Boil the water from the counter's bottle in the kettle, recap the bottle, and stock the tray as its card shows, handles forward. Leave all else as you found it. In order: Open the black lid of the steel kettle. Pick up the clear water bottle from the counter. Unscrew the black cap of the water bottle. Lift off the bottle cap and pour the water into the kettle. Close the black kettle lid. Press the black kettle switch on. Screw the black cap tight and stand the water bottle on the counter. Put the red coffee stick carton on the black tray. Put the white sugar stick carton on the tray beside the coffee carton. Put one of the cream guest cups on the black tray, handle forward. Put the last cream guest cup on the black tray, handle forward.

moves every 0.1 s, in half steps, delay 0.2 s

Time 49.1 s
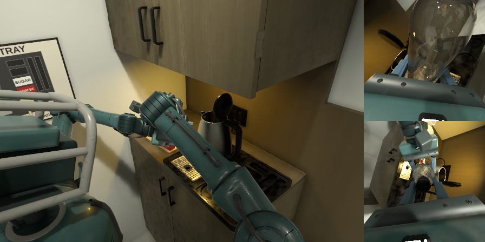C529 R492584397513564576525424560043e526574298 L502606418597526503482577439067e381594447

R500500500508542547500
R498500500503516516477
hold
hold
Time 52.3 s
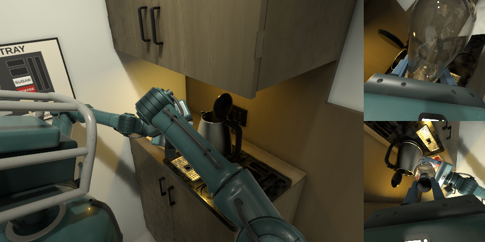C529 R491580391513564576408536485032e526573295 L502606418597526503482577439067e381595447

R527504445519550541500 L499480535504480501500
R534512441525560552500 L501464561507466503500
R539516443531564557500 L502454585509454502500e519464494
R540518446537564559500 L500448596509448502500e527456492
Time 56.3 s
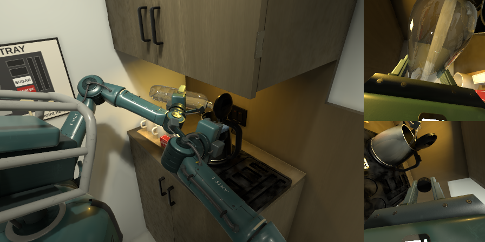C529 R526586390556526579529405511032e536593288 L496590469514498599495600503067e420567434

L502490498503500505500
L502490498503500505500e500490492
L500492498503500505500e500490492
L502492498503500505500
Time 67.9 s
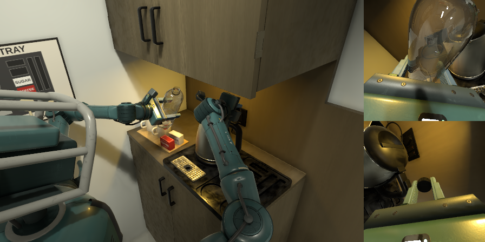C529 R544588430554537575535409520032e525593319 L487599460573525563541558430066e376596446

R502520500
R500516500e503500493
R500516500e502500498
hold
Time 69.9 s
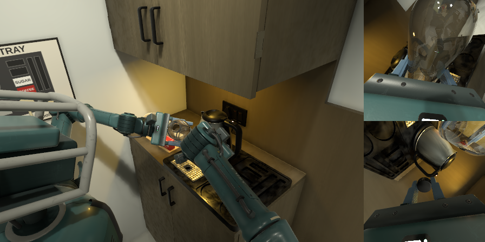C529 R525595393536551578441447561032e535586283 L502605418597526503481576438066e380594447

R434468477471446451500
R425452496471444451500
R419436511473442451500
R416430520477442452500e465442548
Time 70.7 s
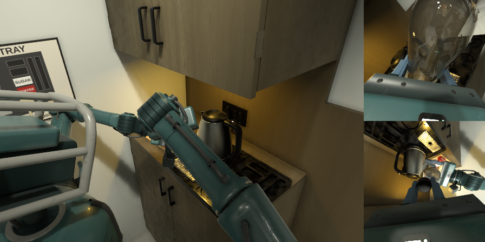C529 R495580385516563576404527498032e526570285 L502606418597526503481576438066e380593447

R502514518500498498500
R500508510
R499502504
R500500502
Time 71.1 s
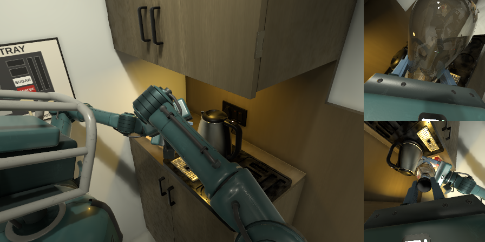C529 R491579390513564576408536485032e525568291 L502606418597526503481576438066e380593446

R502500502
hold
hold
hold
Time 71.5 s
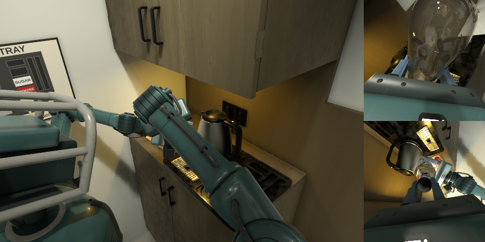C529 R491579391513564576408536485032e524568291 L502606418597526503481576438066e380593446

hold
hold
R500502500
R497508507
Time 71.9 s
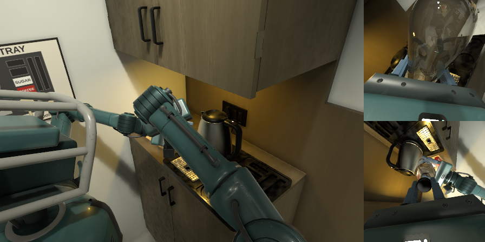C529 R491579391513564576408536485032e525568291 L502606418597526503481576438066e380593446

R497514515
R498516519
R499514516
R501512512
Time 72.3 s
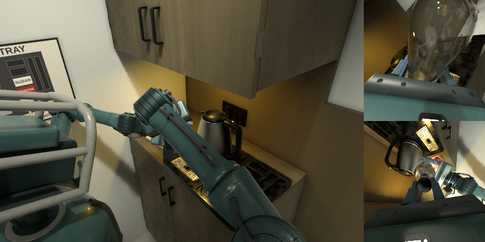C529 R491581393513564576408536485032e524569292 L502606418597526503481576438066e380593446

R503510512
R503510512
R503512512501504504500
R500512510505528532500
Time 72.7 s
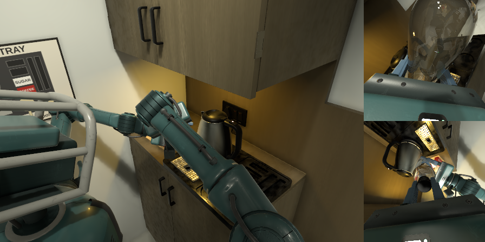C529 R491583395513564576408536485032e525570295 L502606419597526503481576438066e380593446

R502510508510554563500e497498505
R503506505512568577500
R500502500513570579500
R498502500513570581500
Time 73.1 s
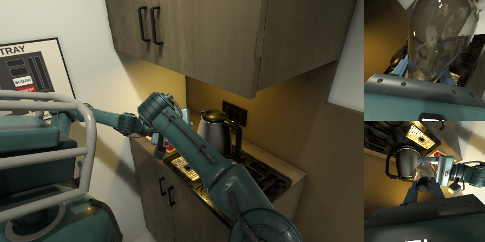C529 R491584397513564576401513506032e525570296 L502606419596526503481576438066e380593446

R498502500513568581500
R498504500513568579500e498498498
R500504500513568581500
R500502500513568581500
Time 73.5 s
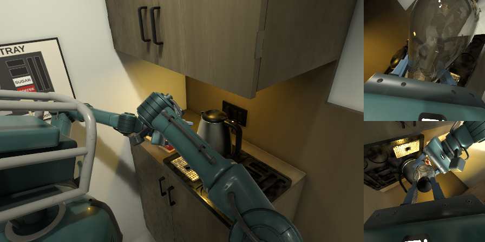C529 R491584397513564576426455550032e525570296 L502606418596526503481576438066e380593446

R500502502513570581500
R498502502513570581500e498496500
R498504502513568581500
R500504500513568581500
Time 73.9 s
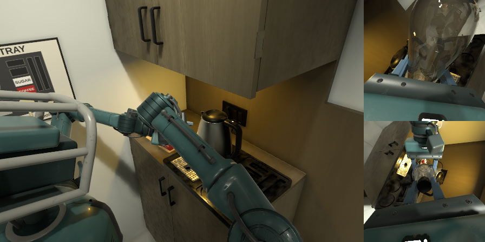C529 R491584397514564576496424565032e524570295 L502606418596526503481576438066e380593446

R500504500513568581500
R498504500513568581500e498496498
R498504502513568581500
R498504502513568581500
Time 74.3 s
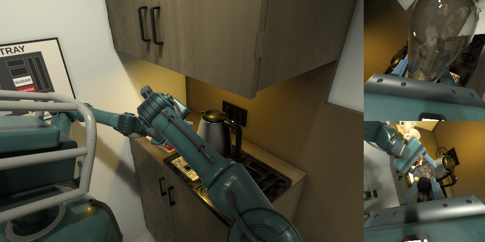C529 R491584397513564576575443534032e524569295 L502606418596526503481576438066e380593446

R500504502513570581500
R500502500513570579500
R500502500513568579500e498496498
R500504502513568579500 L500498498
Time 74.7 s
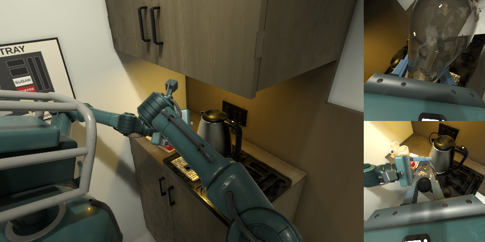C529 R491584397513564576599498484032e524569295 L502606418596526503481576438066e380593446

R500504502513570581500
R500504502513570581500
R500504500513570579500
R500504500513570579500e495494497
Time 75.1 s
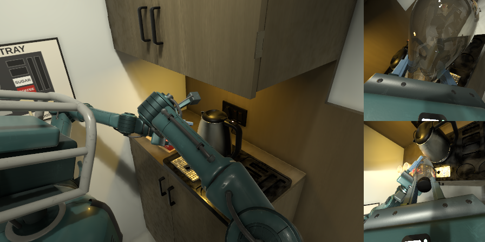C529 R491584397513564576563554444032e523568294 L502606418596526503481576438066e380593446

R500504500513570579500
R500504502513570579500
R500504502512566575500
R500504500508540547500
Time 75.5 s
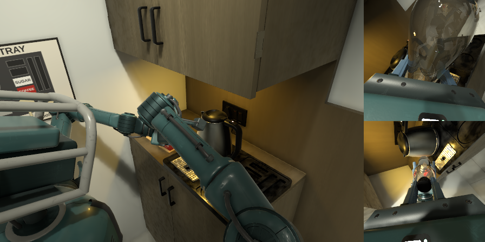C529 R491584397513564576489577437032e523567294 L502606418596526503481576438066e380593446

R500504500502514518500
hold
hold
R500504500498500498511
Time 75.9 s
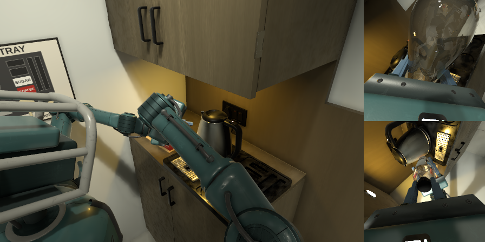C529 R491585397513563576454572448032e523568294 L502606418596526503481576438066e380593446

hold
hold
hold
R498500500500496498500
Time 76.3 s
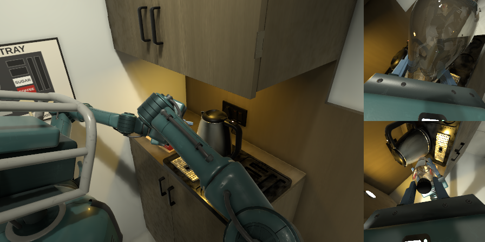C529 R491585397514564576454572448043e523567294 L502605418597526502481576438066e380593446

R498500500494474473500
R500500500490450443500e500498498
R500500500489438429500
R500498500486434427500
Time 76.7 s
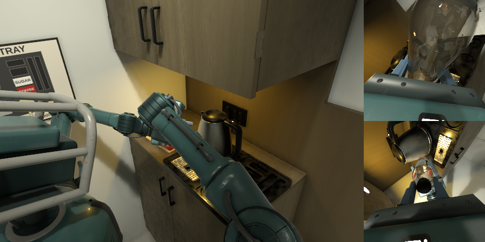C529 R491585397513564575472575441043e523568294 L502605418597526502481576438066e380593446

R500500500486434425500
R500500500486434425500e500500500
R500500500488434427500
R500498500488436427500
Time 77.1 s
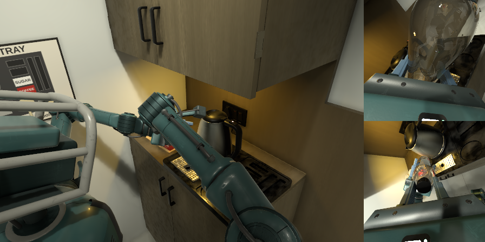C529 R491585397513564576543565437043e523568295 L502605418597526503481576438066e380593446

R500500500486436425500
R498500500486434425500e498498500
R500500500486434425500
R502500500488434425500
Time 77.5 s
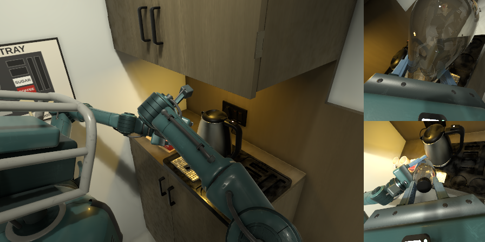C529 R491585397513564576589527462043e524569295 L502605418597526503481576438066e380593446

R500500500488434427500
R500500500487438431500
R500500500490460453500
R500500500496486482477
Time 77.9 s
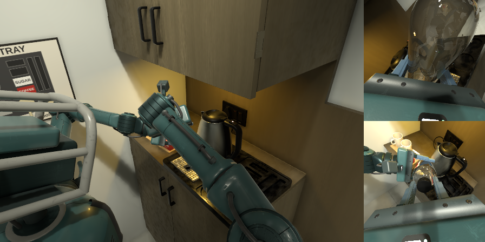C529 R491585397512564576592465514043e524570295 L502605418597526503481576438066e380593446

hold
R500500500500500500500
hold
R500500500501502504500
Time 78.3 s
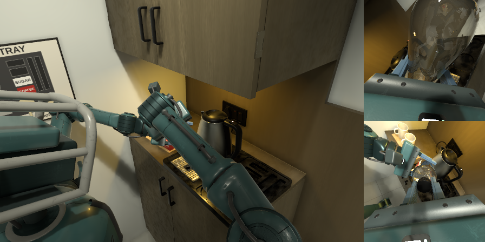C529 R491585397513564575584453526033e524570296 L502605418597526503481576438066e380593446

R500500500506524527500e497494495
R500500500510550557500
R500500500513564571500
R500500500514566573500
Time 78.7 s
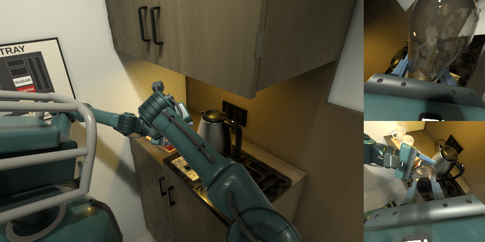C529 R491585397513564576593465514032e524569295 L502605418597526502481576438066e380593446

R500500500512566573500
R500500500512566575500e498494498
R502502500512566575500
R502502498512566573500
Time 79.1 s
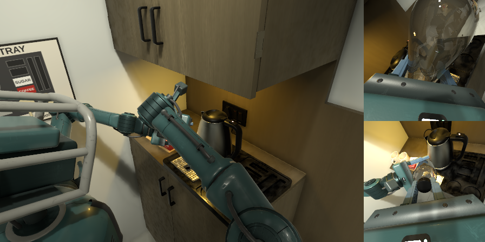C529 R491585397513564576592520467032e524569295 L502605418597526502481576438066e380593446

R502502500512566573500
R500500500512566575500e495494497 L498500500502500498500
R500500498510566576500
R502500498510566576500 L500498500
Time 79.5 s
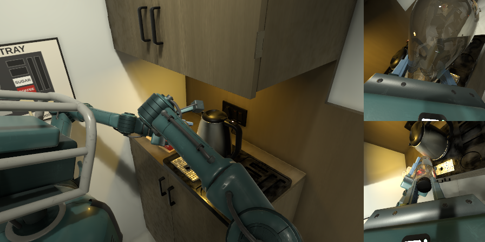C529 R491585398513563576552561440032e524569295 L502606418596526503481576438066e381593446

R502500500512566575500
R502502500511562571500
R500500498506542548500
R500500498501518522500
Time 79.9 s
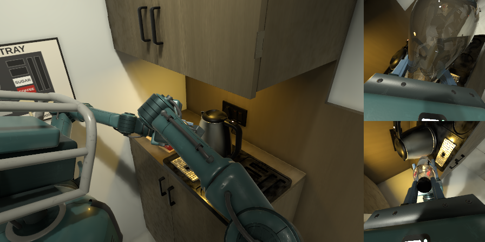C529 R491585398513563576472577442032e523568294 L502606418596527502480576438066e381593446

hold
hold
R498500500499500504514
hold
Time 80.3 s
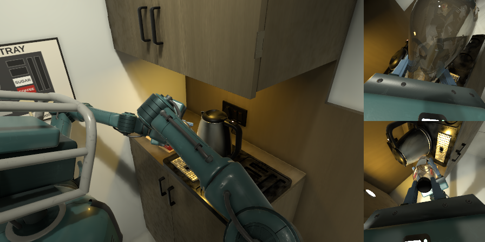C529 R491585397514563576455573448032e523568294 L502606418596527502480576438065e380593446

hold
hold
hold
hold
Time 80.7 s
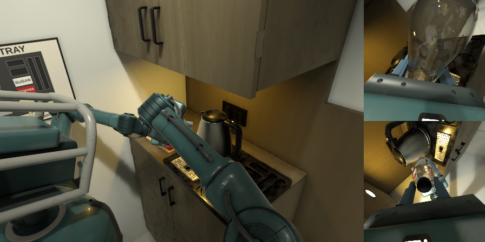C529 R491585398513564576454572448046e523568294 L502605418597525503482577438065e380593446

R495482477
R492462453e496482462 L498500502
R496456442499496494500e498484451 L497494515496496501500
R504464444499488488500e504496452 L493490536490490502500
